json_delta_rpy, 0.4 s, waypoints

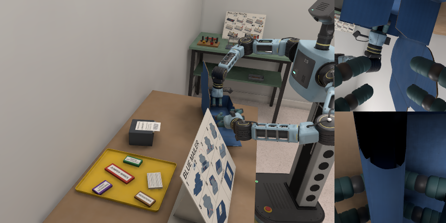R 492 -153 0, 1 0 -100, 0 100 0, 6, tips 19 -12 107, 19 10 107, -19 11 107, -19 -11 107. L 496 146 121, 12 -97 -22, 95 17 -25, 38, tips 19 27 112, 19 -27 112, -19 -27 112, -19 27 112. Base. Camera 816 1330 795, -2 -87 -49, -100 1 4

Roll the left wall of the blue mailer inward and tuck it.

{"right": {"position": {"x": -0.4, "y": -1.0, "z": -10.3}, "rotation": {"roll": -0.2, "pitch": 0.5, "yaw": 0.0}, "grip": 0.03, "thumb": {"thumb_x": 0.0, "thumb_y": 0.7, "thumb_z": 0.0}, "index": {"index_x": 0.0, "index_y": -0.7, "index_z": -0.7}, "middle": {"middle_x": 0.0, "middle_y": -1.6, "middle_z": -0.5}, "ring": {"ring_x": 0.0, "ring_y": 1.8, "ring_z": -0.4}}, "left": {"position": {"x": 0.4, "y": 29.2, "z": -16.5}, "rotation": {"roll": 16.7, "pitch": 22.2, "yaw": 17.8}, "grip": 0.30, "thumb": {"thumb_x": 0.0, "thumb_y": -2.7, "thumb_z": -3.1}, "index": {"index_x": 0.0, "index_y": 3.0, "index_z": -1.7}, "middle": {"middle_x": 0.0, "middle_y": 2.5, "middle_z": -1.7}, "ring": {"ring_x": 0.0, "ring_y": -2.4, "ring_z": -1.7}}}
